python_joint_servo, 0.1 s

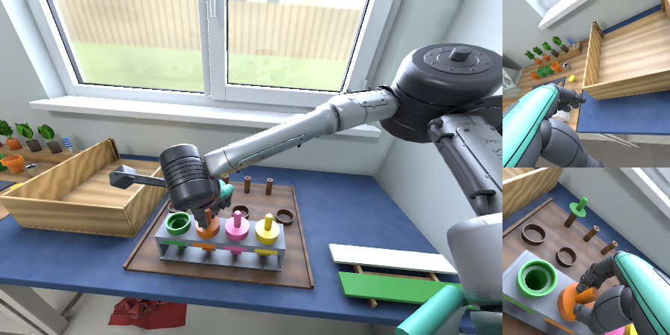R joints 130 34 -116 125 -108 87 -61, 453 -94 126, 3 0 -100, 87 -49 3, 15, tips 15 32 124, 24 61 125, 6 63 124, -10 42 56, -22 41 51. L joints 70 64 -28 111 68 -97 31, 506 316 260, 0 0 -100, -100 0 0, 96, tips 15 12 123, 21 -106 124, 4 -106 125, -13 -107 122, -28 -104 102. Torso joints 229. Base. Head -25 24. Camera 148 -39 452, 76 -39 -52, -42 -90 6
right.servo_j([2.262, 0.587, -2.017, 2.178, -1.880, 1.513, -1.064])
right.gripper.move(0.015)
right.move_thumb(0.015, 0.032, 0.124)
right.move_index(0.024, 0.061, 0.125)
right.move_middle(0.006, 0.063, 0.124)
right.move_ring(-0.010, 0.042, 0.056)
right.move_little(-0.022, 0.041, 0.051)
left.servo_j([1.223, 1.123, -0.492, 1.942, 1.188, -1.700, 0.549])
left.gripper.move(0.096)
left.move_thumb(0.015, 0.012, 0.123)
left.move_index(0.021, -0.106, 0.124)
left.move_middle(0.004, -0.106, 0.125)
left.move_ring(-0.013, -0.107, 0.122)
left.move_little(-0.028, -0.104, 0.102)
torso.move(0.229)
base.move(0.000, 0.000, 0.000)
head.move(-0.443, 0.423)

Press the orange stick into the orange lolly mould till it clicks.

right.servo_j([2.290, 0.599, -1.987, 2.168, -1.838, 1.532, -1.102])
right.gripper.move(0.034)
right.move_thumb(0.015, 0.021, 0.125)
right.move_index(0.024, 0.071, 0.125)
right.move_middle(0.006, 0.070, 0.125)
right.move_ring(-0.010, 0.041, 0.062)
right.move_little(-0.021, 0.039, 0.056)
left.servo_j([1.222, 1.124, -0.491, 1.943, 1.188, -1.699, 0.550])
head.move(-0.441, 0.424)
